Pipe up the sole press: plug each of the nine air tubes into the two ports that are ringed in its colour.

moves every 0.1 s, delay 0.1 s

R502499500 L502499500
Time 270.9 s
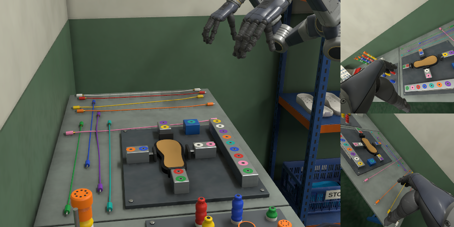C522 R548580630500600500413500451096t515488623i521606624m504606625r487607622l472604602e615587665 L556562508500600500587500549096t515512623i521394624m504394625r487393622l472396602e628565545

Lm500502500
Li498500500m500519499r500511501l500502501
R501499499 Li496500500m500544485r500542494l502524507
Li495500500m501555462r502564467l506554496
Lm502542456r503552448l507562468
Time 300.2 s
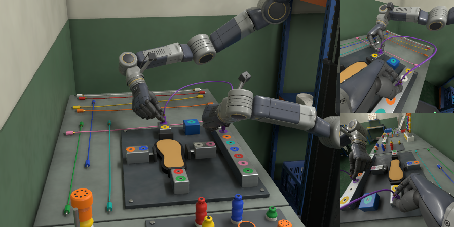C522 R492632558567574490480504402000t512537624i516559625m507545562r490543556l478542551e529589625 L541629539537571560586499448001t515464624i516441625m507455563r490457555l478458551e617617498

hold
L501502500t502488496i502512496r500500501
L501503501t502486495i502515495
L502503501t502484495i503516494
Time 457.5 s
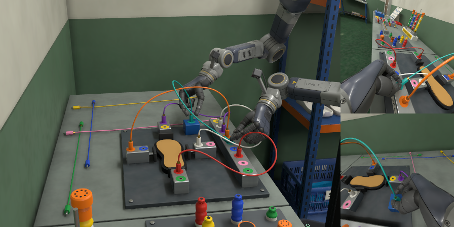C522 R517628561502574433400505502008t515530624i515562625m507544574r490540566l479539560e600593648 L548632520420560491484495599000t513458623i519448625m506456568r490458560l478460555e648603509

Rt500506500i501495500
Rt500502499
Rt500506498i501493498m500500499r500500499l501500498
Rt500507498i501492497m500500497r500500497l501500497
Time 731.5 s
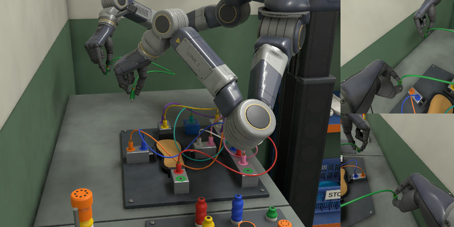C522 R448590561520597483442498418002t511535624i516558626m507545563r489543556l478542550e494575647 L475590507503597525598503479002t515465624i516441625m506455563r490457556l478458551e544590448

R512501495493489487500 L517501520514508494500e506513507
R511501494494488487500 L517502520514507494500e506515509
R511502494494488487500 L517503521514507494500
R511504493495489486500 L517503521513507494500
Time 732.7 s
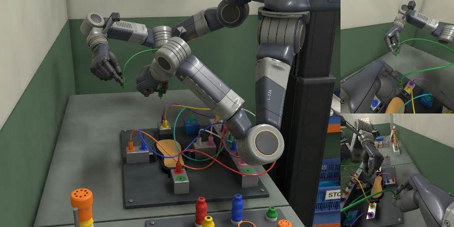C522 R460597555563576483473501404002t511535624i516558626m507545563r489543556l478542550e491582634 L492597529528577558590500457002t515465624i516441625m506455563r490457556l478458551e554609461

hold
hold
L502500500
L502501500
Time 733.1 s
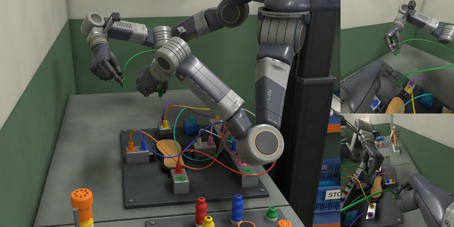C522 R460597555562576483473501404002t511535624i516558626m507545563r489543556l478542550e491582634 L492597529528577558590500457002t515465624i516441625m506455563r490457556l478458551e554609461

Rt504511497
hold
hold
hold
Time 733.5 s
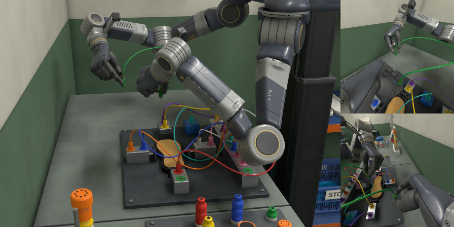C522 R460597555562576483473501404002t512535624i516558626m507545563r489543556l478542550e491582634 L492597529528577558590500457002t515465624i516441625m506455563r490457556l478458551e555609461

B499500506
B498500516
B497501528
B496502538
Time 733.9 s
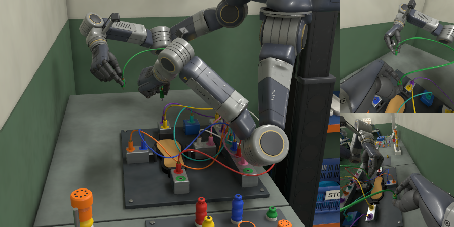C522 R461597550563576486477501403002t512535624i516558626m507545563r489543556l478542550e489583630 L494597525525577559592500461002t515465624i516441625m506455563r490457556l478458551e560609460

B495502548
B494502557
B493502564
B492502570
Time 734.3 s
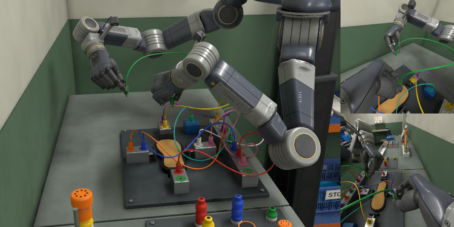C522 R466597531564576495492501400002t512535624i516558626m507545563r489543556l478542550e483583618 L503597512516577562597500475002t515465624i516441625m506455563r490457556l478458551e574609458

B492503574
B492503577
B492503577
B492502576
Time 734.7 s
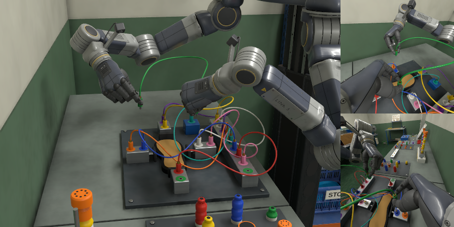C522 R480597505564576510514501401002t512535624i516558626m507545563r489543556l478542550e477582594 L520597494502577564600500498002t515465624i516441625m506455563r490457556l478458551e601609458

B492502573
B492502569
B493503562
B494502555
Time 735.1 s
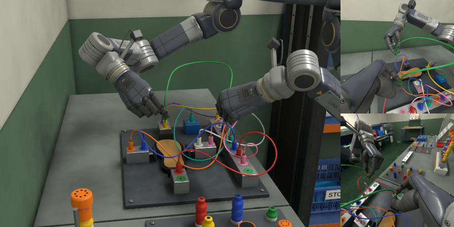C522 R500597482559576525538501407002t512535624i516558626m507545563r489543556l478542550e476582563 L542597481486577563598500522002t515465624i516441625m506455563r490457556l478458551e633609466

B495502546
B496501536
B498501525
B499501514
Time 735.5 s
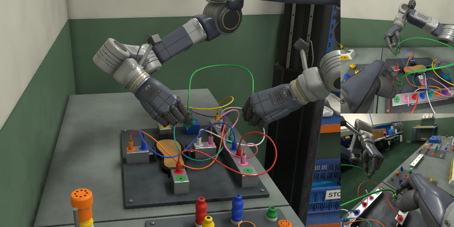C522 R511597473556576531548501412002t512535624i516558626m507545563r489543556l478542550e478582553 L552597476479577561595500532002t515465624i516441625m506455563r490457556l478458551e643609471

hold
hold
hold
hold
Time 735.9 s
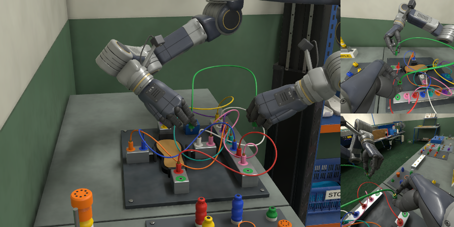C522 R513597471556576532549501413002t512535624i516558626m507545563r489543556l478542550e479582550 L554597476479577561594500533002t515465624i516441625m506455563r490457556l478458551e646609472

hold
hold
hold
R493514495 L498514502
R485528490 L497528504501501501500
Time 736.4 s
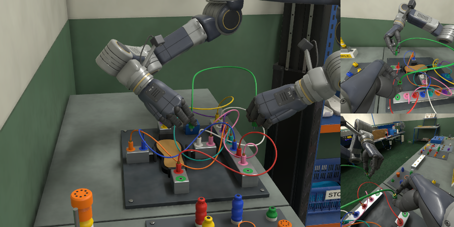C522 R511600471556577532549501413002t512535624i516558626m507545563r489543556l478542550e479583549 L553600476479577561594500533002t515465624i516441625m506455563r490457556l478458551e646611474

R486535491499501501500 L497534504
R490536495t503513496i502487495 L498536502
R495537498t503515495i502485494 L499536502
R499536499t503513496i502487495e506508497 L500535502500500500500e500511524
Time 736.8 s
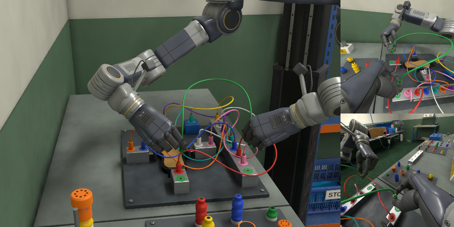C522 R506614467556577531548501412002t512535624i516558626m507545563r489543556l478542550e482586547 L552614477479576562595500532002t515465624i516441625m506455563r490457556l478458551e645617484

R500533500t503511497i501490496 L501532501
R500528501t503512497i501489496 L501528500
R501516501t503511497 L501516501
R501504501i502489497 L501505501
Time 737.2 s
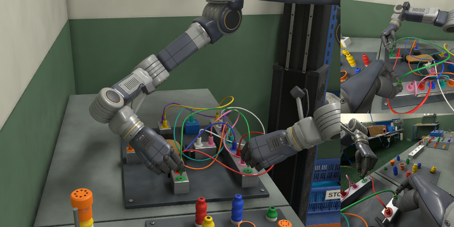C522 R506627467556577531548501412002t512534625i516558626m507545563r489543556l478542550e484590547 L552627477479575562595500532002t515465624i516441625m506455563r490457556l478458551e644621495

hold
hold
hold
hold
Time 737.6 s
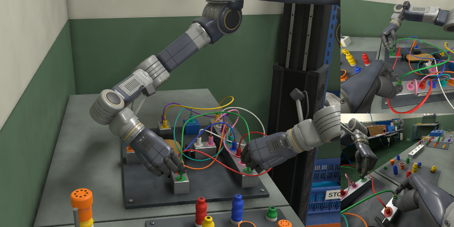C522 R506628467556577531548501412002t512534625i516558626m507545563r489543556l478542550e485590547 L552627477479576562595500532002t515465624i516441625m506455563r490457556l478458551e644622496

hold
R501499500
hold
hold
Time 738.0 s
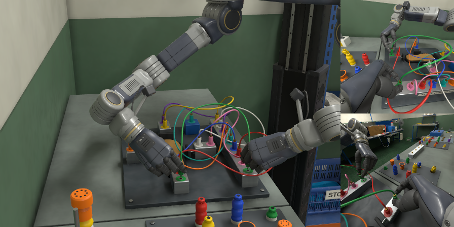C522 R506628467556577531548501412002t512534625i516558626m507545563r489543556l478542550e485590547 L552627477479576562595500532002t515465624i516441625m506455563r490457556l478458551e644622496

hold
R501499501
hold
hold
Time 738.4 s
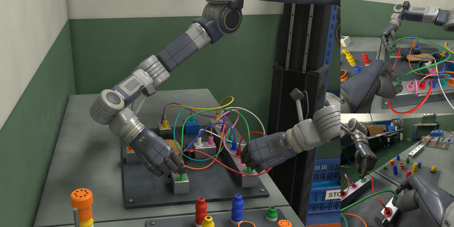C522 R506628467556577531548501412002t512534625i516558626m507545563r489543556l478542550e485590547 L552627477479576562595500532002t515465624i516441625m506455563r490457556l478458551e644622496

hold
R500501501501500500500 L500500501
R500502502502500501500 L500501500500500501500
R500502502502500501500 L501502500
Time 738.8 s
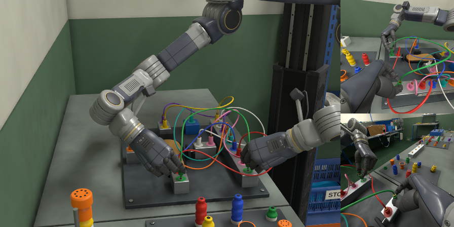C522 R506628467556577532548502412002t512534625i516558626m507545563r489543556l478542550e485590546 L552627477479576562595500532002t515465624i516441625m506455563r490457556l478458551e644622496

R501501501 L501501501
R501501501 L501502502
R501502501 L500502501
R501503501 L501502501
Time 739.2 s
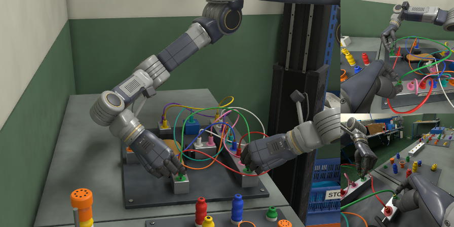C522 R506629467555577533548503412002t512534625i516558626m507545563r489543556l478542550e485590546 L552628477478575562595501532002t515465624i516441625m506455563r490457556l478458551e644622497

R501503501 L501502500
hold
Rt503513496i502487495 Lt500490497
Rt503515495i502486494 Lt500488496i501510496
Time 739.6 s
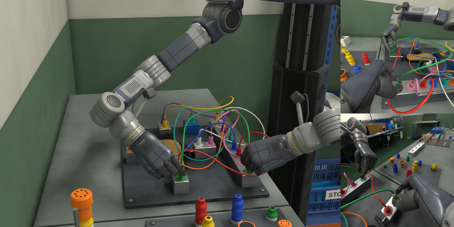C522 R506630467555577533548503412002t513534625i517558626m507545563r489543556l478542550e485590546 L552629477478575562595501532002t515464624i516441625m506455563r490457556l478458551e644622497

Rt503517495i502484494 L501501501t500487496i502512496
Rt503519493i502482493 Lt501485495i503514495
Rt503521492i502481492 Lt501483494i503516495
Rt503522492i503479491 Lt502481493i503518493
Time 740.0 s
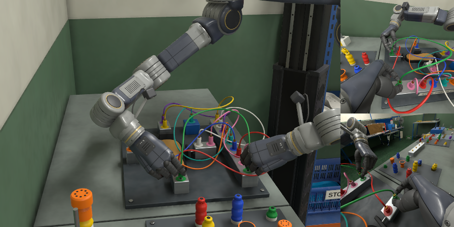C522 R506630467555577533548503412001t513535624i516557626m507545563r489543556l478542550e485590546 L552629477478575562595501532001t515464624i517441625m506455563r490457556l478458551e644622497

Rt504521493
Rt504523491i504478490 Lt502480492i502519492
R501501501t506532486i501470484 L500501501t503471486i504528486
R502503501t508533485i501470483 L501503500t504470486
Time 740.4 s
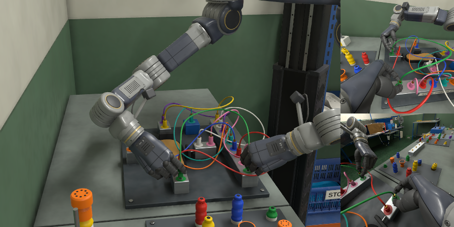C522 R506630468555577533548503412000t510535624i519556626m507545563r489543556l478542550e485590546 L552629477478575562595501532001t515464624i516441625m506455563r490457556l478458551e644622497

R502505501i505470484 L501504500t504470485i506529485
R501506501 L501505500
R500507502t510533485 L501505501t503470486
R501506502 L501506501
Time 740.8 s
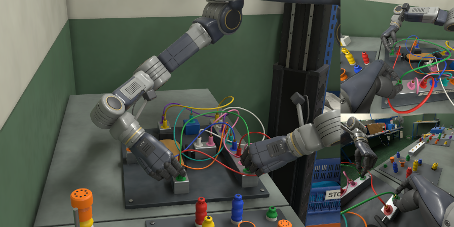C522 R506631468555577533548503412000t510535624i516556625m507545563r489543556l478542550e486591546 L552630477477575562595502533000t515463623i516441625m506455563r490457556l478458551e644622498

R501506502
hold
hold
hold
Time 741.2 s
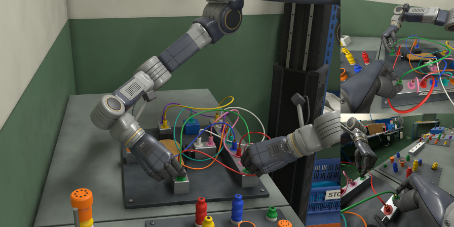C522 R506631468555577532548502412000t510535624i517556625m507545563r489543556l478542550e486591546 L552630477477575562595502533000t515463624i516441625m506455563r490457556l478458551e644622498

Rt510534484i506469483 L501505501t503469485i506531484
R501506501t510535483i506468482 L501506501
L501507501
R501506502 L501507501
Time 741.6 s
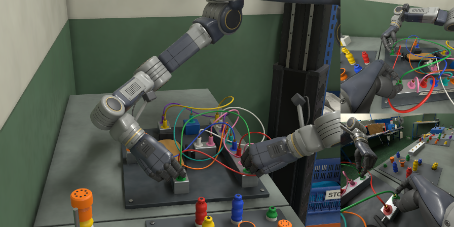C522 R506632467555577532548503412000t511535624i517556625m507545563r489543556l478542550e486591546 L552630477477575562594502533000t515463624i516441625m506455563r490457556l478458551e644623499

hold
hold
R502506501t510536482i506467481 L501507502t503467483i506532482
Li506533482
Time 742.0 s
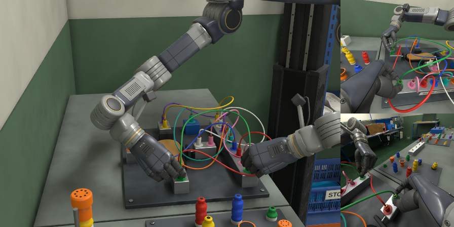C522 R506632467555577532548502412000t511535624i517556625m507545563r489543556l478542550e486591546 L553630477477575562594502533000t515463624i516441625m506455563r490457556l478458551e643623499

L501508501
hold
L501508501
hold
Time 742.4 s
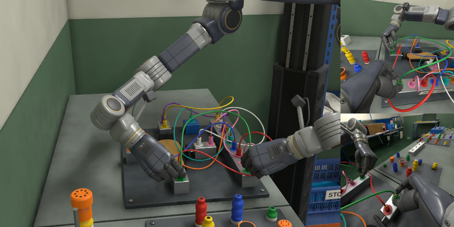C522 R506632467555577532548503412000t512535624i517556625m507545563r489543556l478542550e486591546 L553631477477575562595502533000t515463623i517441625m506455563r490457556l478458551e643623499

L501504501500501499500
hold
hold
R502504501t508529488i504474488 L501503501t503474489i504526488
